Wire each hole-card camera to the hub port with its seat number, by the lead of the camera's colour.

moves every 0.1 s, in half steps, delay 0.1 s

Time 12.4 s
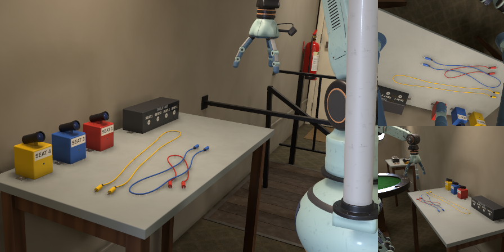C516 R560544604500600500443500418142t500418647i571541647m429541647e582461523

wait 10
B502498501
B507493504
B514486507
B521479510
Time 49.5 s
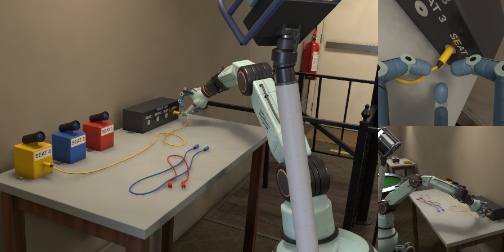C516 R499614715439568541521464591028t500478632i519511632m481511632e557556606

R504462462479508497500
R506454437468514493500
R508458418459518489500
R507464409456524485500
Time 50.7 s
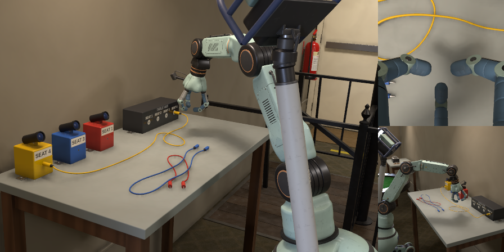C516 R505600658491598517577496563028t500478632i519511632m481511632e554533572

R506512391514546478500
R506518391521546483500
R506526393526544490500
R508532398528540495500
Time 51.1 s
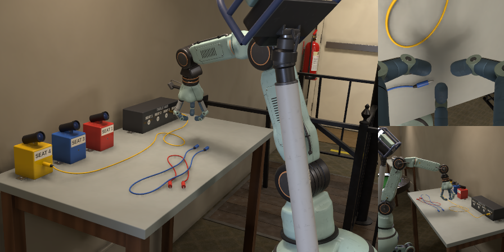C516 R507604635512594532592478532028t500478632i519511632m481511632e560526555

R508532412529532499500
R506534433523524503500
R503532453515516505500
R502518477507508503500
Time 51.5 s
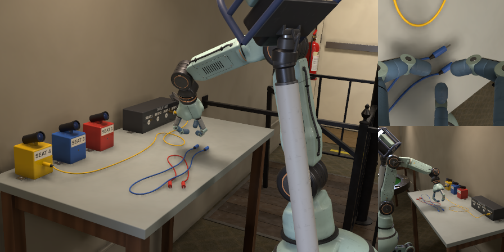C516 R509611619518587546596475510028t500478632i519511632m481511632e566523549

R501506492
hold
hold
R501522513501502498500t500504500i497498500m503498500
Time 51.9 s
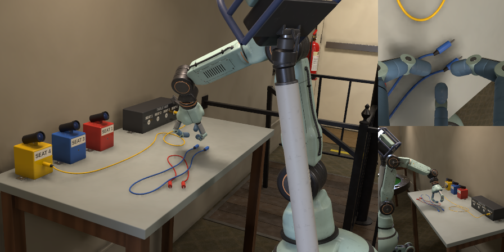C516 R509611618518587546597476509028t500478632i519511632m481511632e567523548

R501544527501504498500t500506498i494496497m506496497
R506550531t500503500i498498500m503498500
R509546528t500505497i493496496m507496496
R508538521500500500500t500498501i501501501m499501501
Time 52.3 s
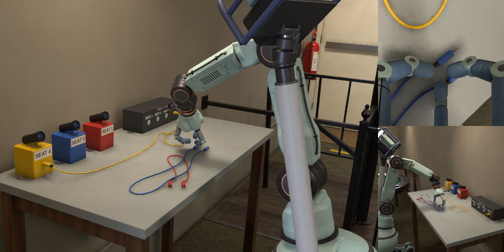C516 R510621624519587546597475507017t500483631i514508631m486508631e561525552

R503530512t500498501i502501502m498501502
R502520505t500498502
R502512501
hold
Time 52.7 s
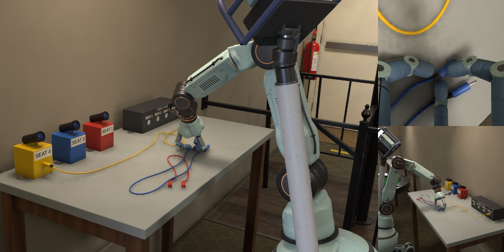C516 R511626626519587546597475507019t500482632i516509633m486509632e559526554

hold
R502508501
Rt500505500i495498500m502498501
hold
Rt500504501i495498500m503497501
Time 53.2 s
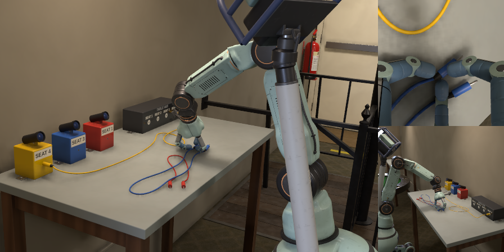C516 R511626626520587546597475507015t500486632i514508633m487509632e559526554

Rt500504500i496497500m503497500
Rt500504500i496497500m504497500
Rt500504500i496497501m504497500
Rt500499500m504496500
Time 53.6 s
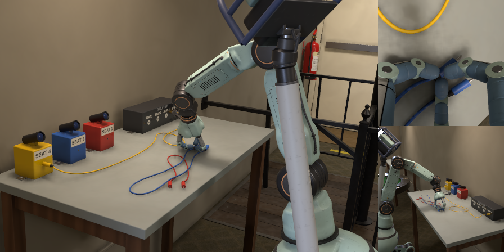C516 R511625626520587546597475507008t500490633i510506632m489508633e559526554

Ri497498501m505496499
Rt500499499i497498501m500499498
Rt500503499i499500500m503497497
Rt500505498i497499499m506496496
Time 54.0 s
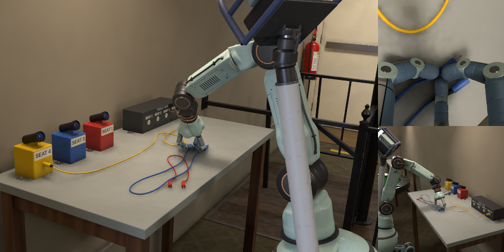C516 R511625626519587546597475507006t500489633i508505630m490507633e559526554

Rm506496496
hold
R500502504
R500494504
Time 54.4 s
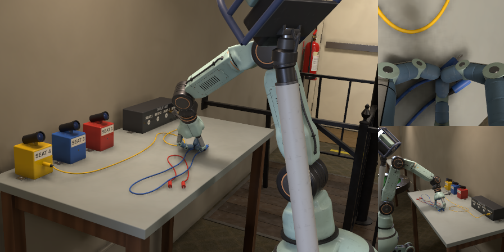C516 R511626626519587546597475507004t500490633i507504629m491507633e559526554

R499484502i499499501
R501476498i500500501m504496497
R501472498i501500501
R500472500
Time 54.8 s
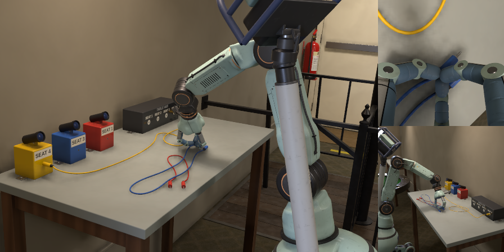C516 R511621626519587546597475507002t500490633i506504629m491507633e561525552

R499482502m504496497
R500494500
hold
R500500500
hold
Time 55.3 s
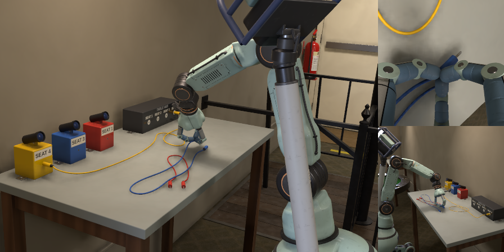C516 R511618626519587546597475507002t500490633i506504630m491506633e562525552

R498496499
R487478490501494498500
R473458477502484496500
R453450462502474496500
R436452448502466495500
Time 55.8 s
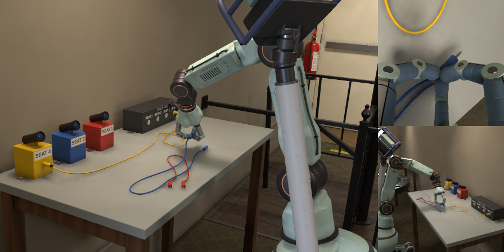C516 R506612623517586548595473515002t500490633i506504630m491506633e564524550

R425460441504460491500
R421468437504458491500i500500501
R419476436505456493500t500504497i499499500m505496496
R417484435505452493500
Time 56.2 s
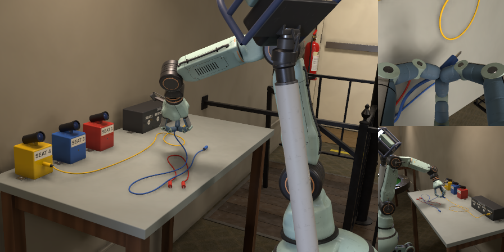C516 R489604609506583555585466542002t500490633i506504630m491506633e564524550

R419492436504452491500
R419496436504452491500
R417502435504450491500
R417508435504452491500
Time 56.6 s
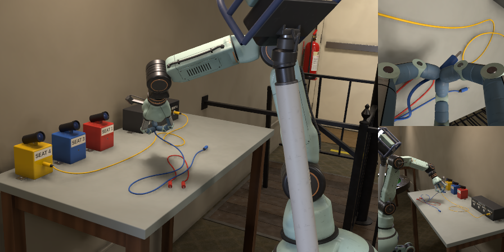C516 R471602595491581557561459568002t500490633i506503630m491506633e558526550

R419516436503452493500
R419522436503452493500
R421530437503456493500
R421536441505458493500
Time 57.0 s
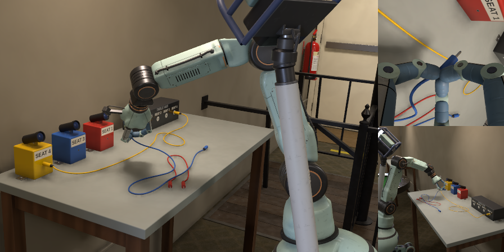C516 R452606580476581554531453583002t500490633i506503630m491506633e549529548

R425538452505462493500
R432538466502468495500
R445536487501478498500
R462528503500486500500
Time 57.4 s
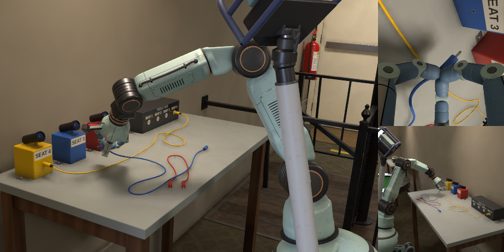C516 R436614571467581549506450586002t500490633i506503630m491506633e538534547

R481516505t500503498m504496497
R495504502i501500501
hold
hold
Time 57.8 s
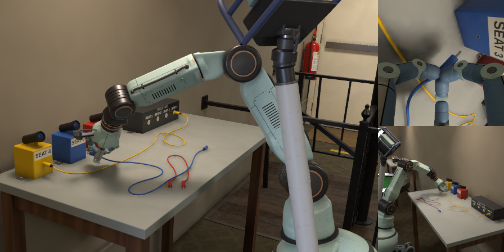C516 R432617571465581548502450586002t500490633i506503630m491506633e536536547

Ri500500501
hold
R497500501
R488498503
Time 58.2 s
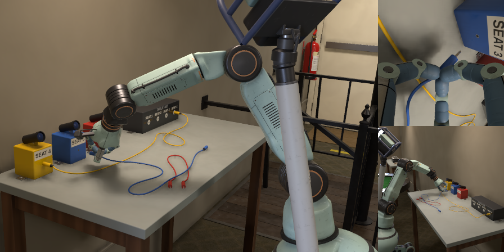C516 R432617571465581548502450587002t500490633i506503630m491506633e536536547

R477496507500502500500
R472496509502502501500
R473496512
R479498513
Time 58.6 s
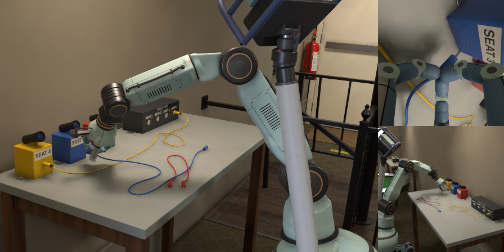C516 R427616573465580548503449586002t500490633i506503630m491506633e531539547

R486502511
R491506511
R494508513
R497508512
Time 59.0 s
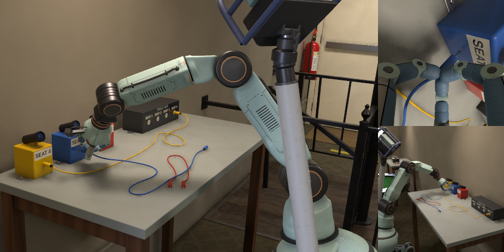C516 R425617576465580549503449586002t500490633i506503630m491506633e529540548

R498508510501500503500
R498504505508498512500
R498500499512494523500
R497498497514492528500t500504497m505496496
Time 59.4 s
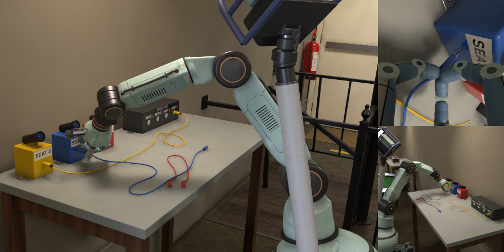C516 R424618577459576551506446584002t500490633i505503630m491506634e532538548

R497498497515490526500t500505497i499499500
R497498497509494515500m506496496
R498500499502498505500
Rm505496496
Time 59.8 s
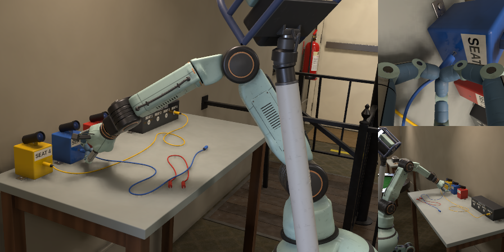C516 R424617576447565554510441580002t500490633i505503630m491506633e534536548

hold
R497498501t500506496i498499498m507495494
R492498503t500510493i493496494m512492490
R489500506t500514490i488493490m517489485
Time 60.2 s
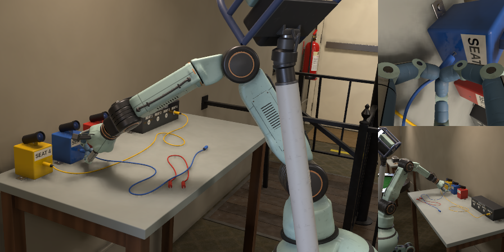C516 R424617576446565554510441580002t500490633i505503630m491506633e534537548

R486502507
R486500507
R483500510
R482500512
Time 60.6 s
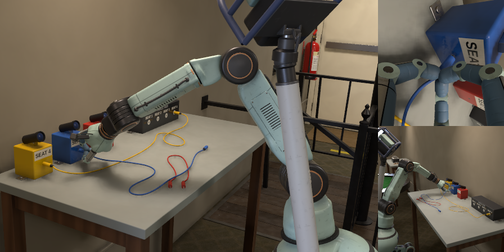C516 R422617577446565554509441580001t500490633i504503629m491506633e533538548

R481500513
R479500513
hold
hold
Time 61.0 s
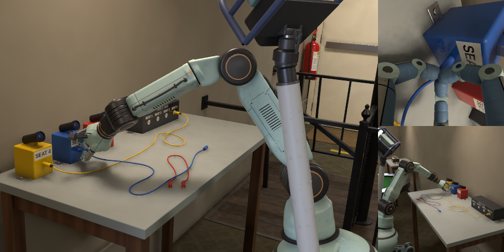C516 R421617578446565554509441580001t500490632i503503628m490506633e532538548

R490502507t500513492i492495494m517490487
R498502504t500510494i495497497m513492490
R502502501t500508495i498498498m511494492
R504502500t500507496i499499499m509494493
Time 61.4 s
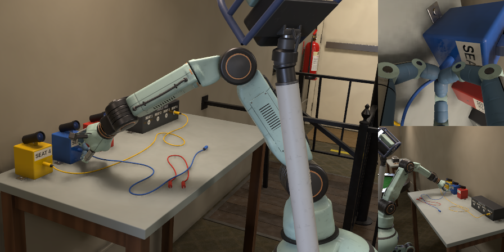C516 R421617578446565554509441580001t500490633i503503629m490506633e533538548

R505502498t500502497i502501500m505497495
R505500498t500494499i509505502m496501498
Rt500488500i513507503m490504499
R506498496t500488501i512507503m489505501
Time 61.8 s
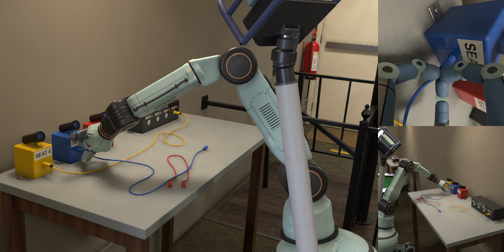C516 R422617577446565554510441580008t500487632i509506630m490507631e533537548

R509494495t500492501
R509490495t500498500
R511486494m499500500
R512484492
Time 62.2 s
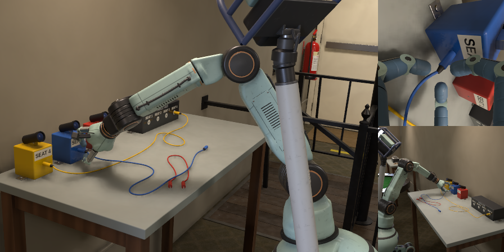C516 R424616576446565554510441580028t500478633i519511633m481511633e536536548

R509488495
hold
hold
R518480508497508501500
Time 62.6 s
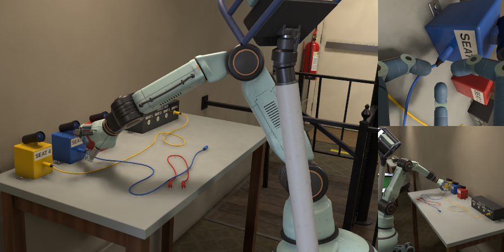C516 R425614575446565554510441580028t500478633i519511633m481511633e537535547

R540460518495516502500
R568452530492528503500
R588456539489538504500
R601462544487546505500
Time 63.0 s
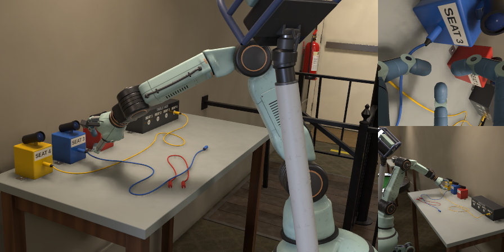C516 R436605580453566559523445580028t500478633i519511633m481511633e548529548

R608470548485550504500
R610478548485552504500
R610486548485554504500
R612492549484556506500
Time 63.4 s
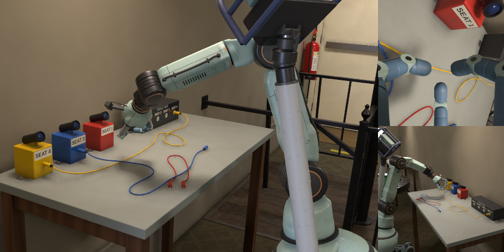C516 R460600591473572565554456571028t500478633i519511633m481511633e560525549

R612498549484556506500
R611504551485556504500
R609510550485556504500
R609520550485554504500
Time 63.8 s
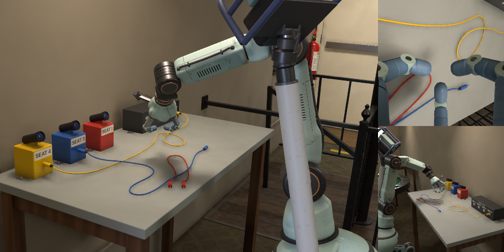C516 R486600602496579562581466548028t500478633i519511633m481511633e570523548

R607526549485550504500
R600530546487546505500
R587534541489538504500
R567534532493528501500
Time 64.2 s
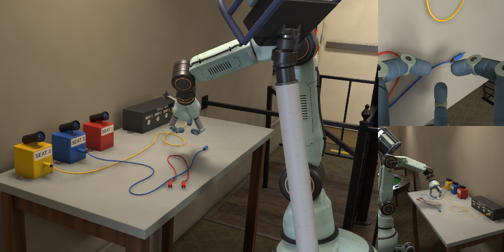C516 R509606612513585551595474519028t500478633i519511633m481511633e574522545

R547532523496520500500
R524520510498512499500
R507506503
R500500500500500500500
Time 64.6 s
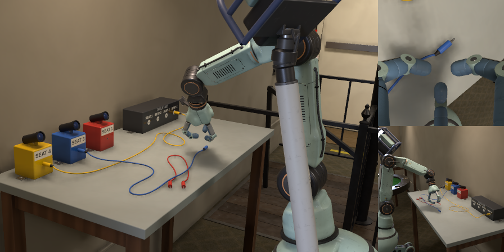C516 R517611616519587546597475507028t500478633i519511633m481511633e573522545

R500500500
R501504503500498500500t500504500i497498500m503498500
R503522512500492500500t500505497i493496496m507496496
R507540525500486500500t500503500i497498500m503499500
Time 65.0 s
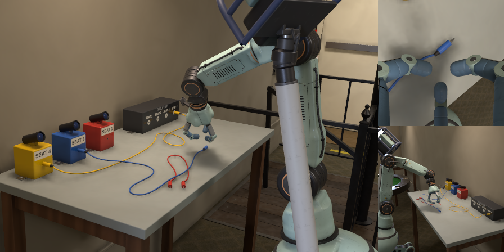C516 R518613617517587547596475510022t500481632i516510632m484509632e572522545

R510546531500490500500t500506497i492495495m509495495
R509546528500496500500t500498501i501501501m499501501
R506540522t500498501i502501502m498501502
R503530512i504502503
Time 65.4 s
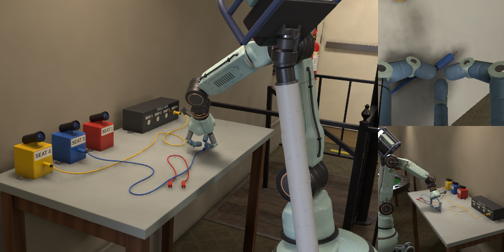C516 R519623623515587547596475514017t500482632i514508631m486508631e568523548

R502520505
R501512503
hold
Rt500500501
Rm498500501
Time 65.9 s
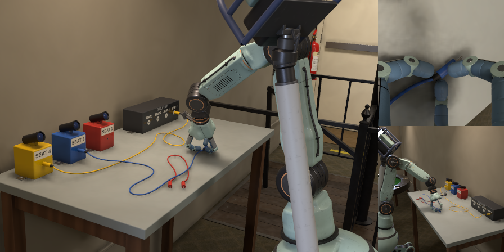C516 R519626624515587547596476515019t500482632i516509632m485509632e566523548

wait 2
R500506500t500499501m497500501
Rt500504501i496498500m503497501
hold
R502508501t500504500i496498500
Rt500504500i496497500m504497500
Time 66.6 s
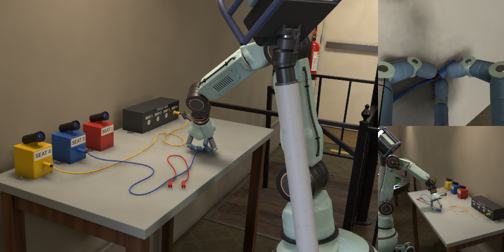C516 R520626624515587547596475515013t500486632i514508632m488507633e566523548

Rt500504500m500499500
Rt500504500
Rt500504500i499500500
R500508500t500501499i498499499m503498498
Rt500502497i495497497m506496496
Rm505496497
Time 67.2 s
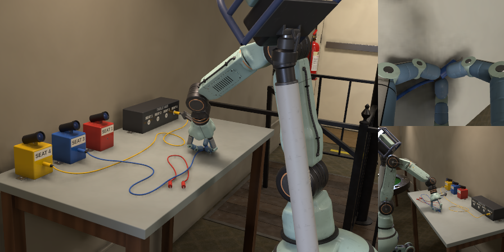C516 R520626624515587548596475515011t500490633i514508632m489507632e566523549

R500504500i496497499
R499498502i498499501
R499492502i500500502
R500482500i501501502m503497498
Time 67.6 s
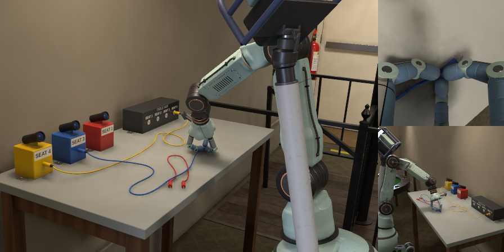C516 R520625624515587547596475515007t500490632i510506630m490507632e567523548

R501476498t500502499i499500500
R500472500
R500472500
R500482500
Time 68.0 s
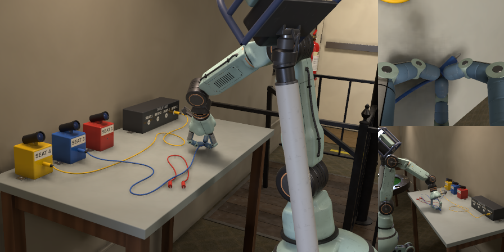C516 R520620624515587547596475514006t500490632i510506631m491506632e569523546

hold
hold
hold
hold
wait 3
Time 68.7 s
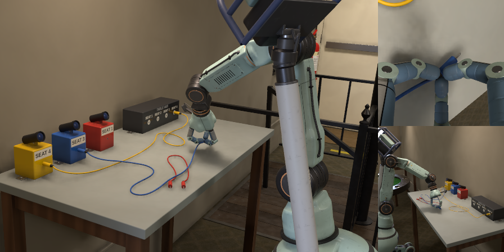C516 R520619624515587547596475515006t500490632i510506630m491506632e569522546

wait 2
R498476514500492500500
R495452531500482500500
R489446554502470501500
R484452576502458501500
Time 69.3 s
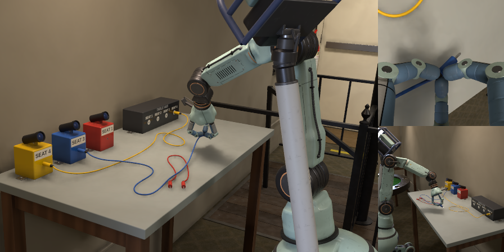C516 R518610630508587549593476527006t500490632i510506630m491506632e571522544

R482464586503452499500
R481472588504452500500i499499500
R481480588504450502500t500503499m503497498
R483488589504450502500t500503498i499499499m504497497
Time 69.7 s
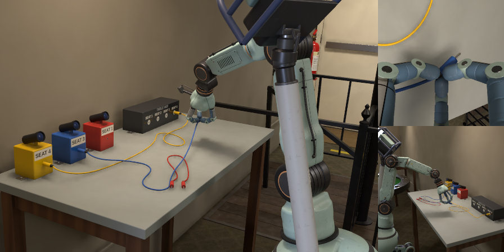C516 R513604650490586550577475558006t500490632i509506630m491506632e565524549

R483496589504450500500i499499499
R483502589504450500500t500503498
R482510586504450502500i499499500
R482516586504448502500
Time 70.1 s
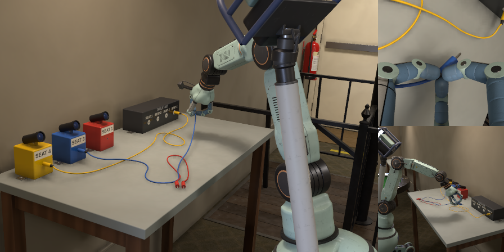C516 R509604669471585544551474582005t500490632i509505629m491506632e559528564

R481524588504450502500
R478532589504450502500
R475538581504456502500
R474540569504462502500
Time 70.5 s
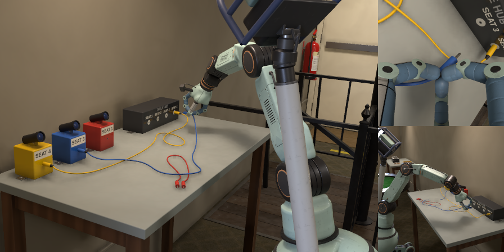C516 R504611688457584532519473594005t500490632i509505629m491506632e556540586

R472534549504472502500
R474526530502484501500
R483514514i500500501
R494506504t500502499i501501501m503497498
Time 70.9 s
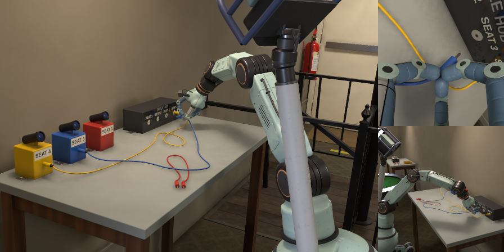C516 R498617696452584527505472596005t500490632i509505630m491506632e554549597

hold
hold
hold
hold
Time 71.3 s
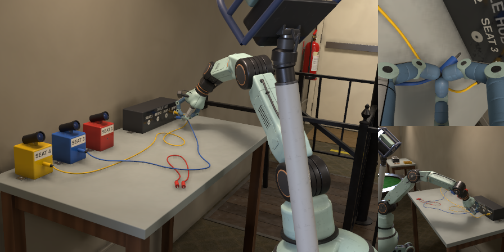C516 R498617696452583527506472596005t500490632i509505630m491506633e554549597

R488496503
R476494509
R471494511
R472494509
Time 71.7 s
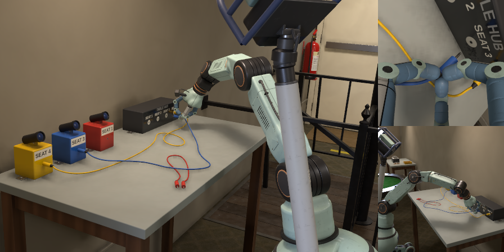C516 R494616697452583527506472596005t500490632i509505630m491506633e552551599

R478498510
R484504511
R489508510
R493510510501498503500
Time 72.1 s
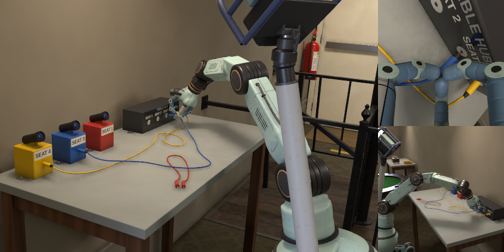C516 R490616699452583527506472596005t500490632i509505630m491506633e551555601

R496512509
R498510510501500503500
R497502503506500511500
R496498498513500521500
